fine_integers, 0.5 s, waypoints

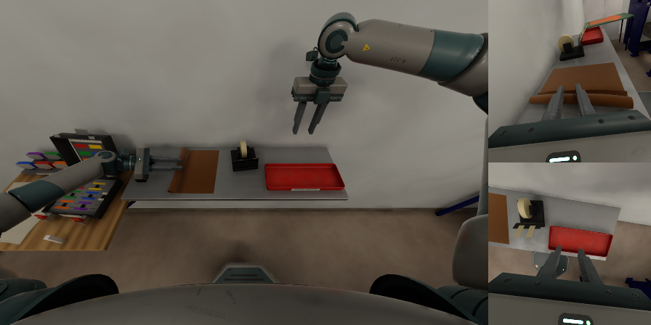R 561 -201 1143, 0 0 -100, 0 -100 0, 42. L 585 299 918, 28 -87 -40, -96 -25 -11, 30. Base. Head 0 52. Camera 130 0 1508, 62 0 -79, 0 -100 0
56120,-20055,114255,31395,-15,-45,4240,58530,29868,91754,17148,-14230,12208,2972,0,0,0,4,8998

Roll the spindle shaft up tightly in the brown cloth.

56159,-19992,114251,31388,-14,-51,4240,58430,27443,90868,17175,-14234,12173,2970,-2,-11,-5,-5,8998
